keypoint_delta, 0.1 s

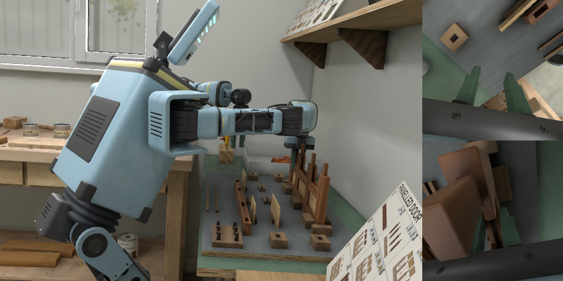R 369 367 1519, 0 100 0, 100 0 0, 21. L 134 322 1649, 0 100 0, -81 0 -58, 35. Base. Camera 504, 1 18 98, 100 -6 0

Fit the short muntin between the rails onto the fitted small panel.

R500501500486500500514500500 L500500500 B500500500
